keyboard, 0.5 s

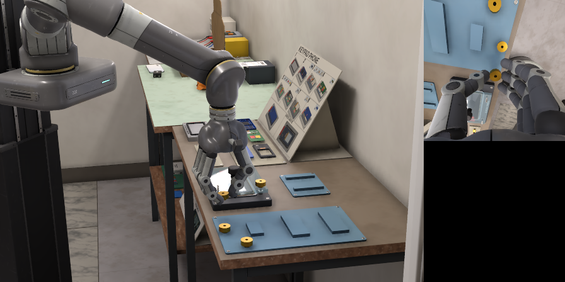R 13 637 1526, 0 100 -1, -96 0 -29, 23, tips 0 -22 175, 30 21 177, 0 24 178, -30 20 177. Camera 1523, -1 32 95, 100 2 0

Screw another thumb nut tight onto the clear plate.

> a6 r14 w53 q55 x15
